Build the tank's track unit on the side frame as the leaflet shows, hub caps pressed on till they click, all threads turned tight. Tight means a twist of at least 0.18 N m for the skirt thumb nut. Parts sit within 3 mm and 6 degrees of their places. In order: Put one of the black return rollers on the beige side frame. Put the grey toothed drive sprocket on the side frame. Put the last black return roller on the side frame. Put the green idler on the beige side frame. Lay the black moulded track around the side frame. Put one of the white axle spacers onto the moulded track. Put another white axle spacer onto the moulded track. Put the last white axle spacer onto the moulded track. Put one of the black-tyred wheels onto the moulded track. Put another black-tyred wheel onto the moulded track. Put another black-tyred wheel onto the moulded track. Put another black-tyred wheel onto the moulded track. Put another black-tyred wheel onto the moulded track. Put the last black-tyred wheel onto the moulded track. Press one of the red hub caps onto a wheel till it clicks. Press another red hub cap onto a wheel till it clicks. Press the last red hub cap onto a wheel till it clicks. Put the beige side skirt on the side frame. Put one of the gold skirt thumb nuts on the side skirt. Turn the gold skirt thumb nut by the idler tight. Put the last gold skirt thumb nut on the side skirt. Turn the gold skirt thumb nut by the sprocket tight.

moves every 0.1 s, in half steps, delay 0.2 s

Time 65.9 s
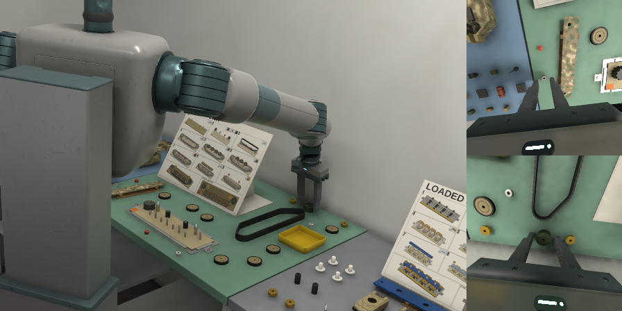C520 R583714707512599512431500573056e558610624 L410704726500600500569500427030e342606684

R498498496500500500460
R498496498500500500490
R498496496500500500490
R498496496500500500490
hold
hold
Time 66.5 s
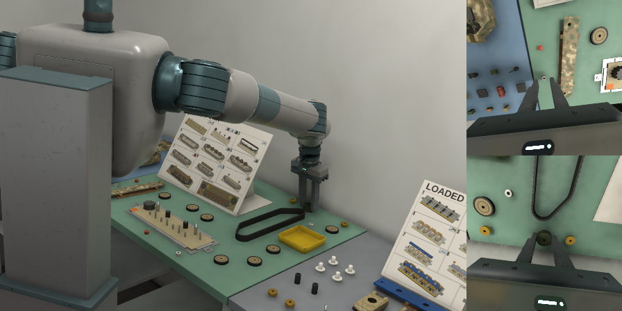C520 R582714707512599512431500573039e558610624 L410704726500600500569500427030e342606684

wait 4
R498470498
R498440496
R496416494
R489410487
R468428470
R445450451500498500500
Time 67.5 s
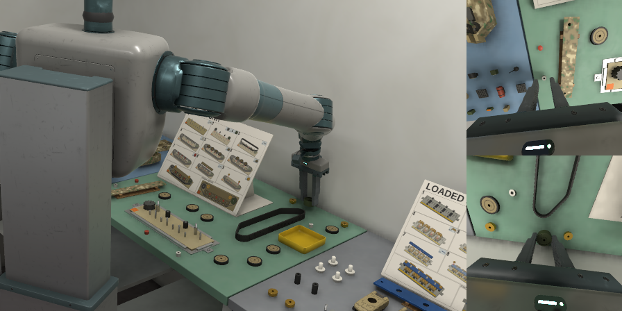C520 R582705707513598512431500573039e564602620 L410705726500600500569500427030e342606684

R423472432500496502500
R406480423500492502500e544468452
R396486417498490502500
R390488415498488502500
R388490413498488502500
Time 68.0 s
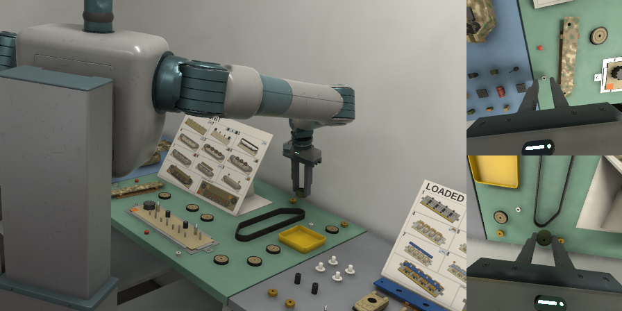C520 R569696696513598513429500571039e575593609 L410704726500600500569500427030e342606684

R388488413498486502500
R388490413498486502500
R390490413498486500500
R390490415500488500500
R390490415500488500500e498502502
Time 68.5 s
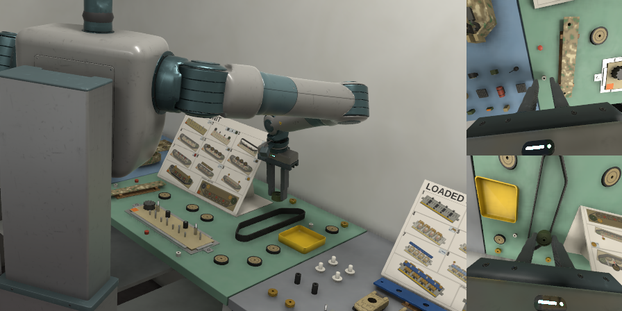C520 R547694679511598514423500564039e580591603 L410704726500600500569500427030e342606684

R388490415498488502500e494506508
R388488415498486502500e489508517
R390488415498486502500e485514521
R390488415500486500500e479516529
R392488415500488500500
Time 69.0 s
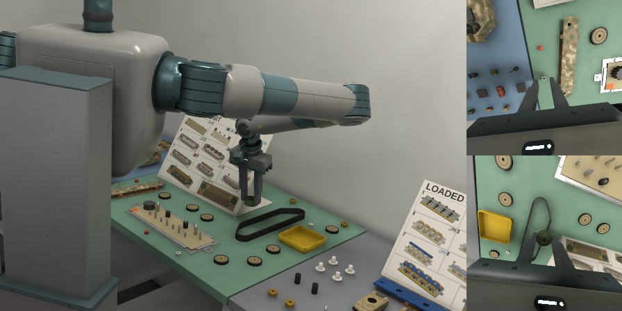C520 R524692661510598515417500556039e579592604 L410705726500600500569500427030e342607684

R390490415500488500500
R394492417498488500500
R398496421498488500500
R415510434498490500500
R435528449
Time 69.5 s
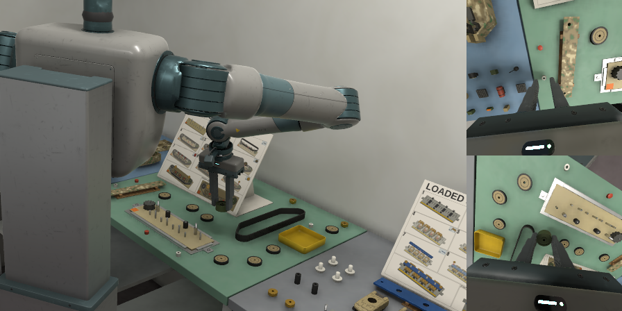C520 R501690644509598516413500549039e572599612 L410704726500600500569500427030e342606684

R460544468500496502500
R479552481
R492548490
R498540494e492518500
R498528496e494510502
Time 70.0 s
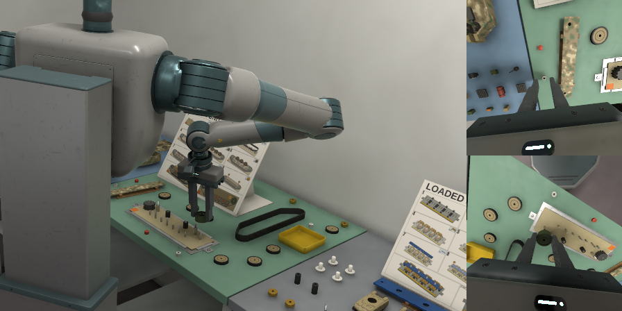C520 R491698636508599515411500545039e566608615 L410705726500600500569500427030e342606684

R500516498e496504502
R500508498e498504500
Re500500500
R500500498
hold
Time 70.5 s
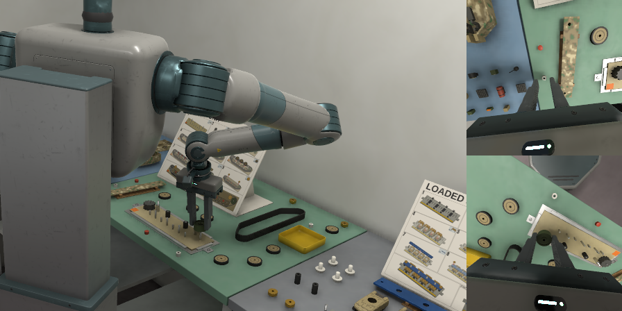C520 R490703635507598516411500545039e565610615 L410705726500600500569500427030e342607684

hold
hold
hold
hold
R500500500
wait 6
R502502496
R504506496
R504508496
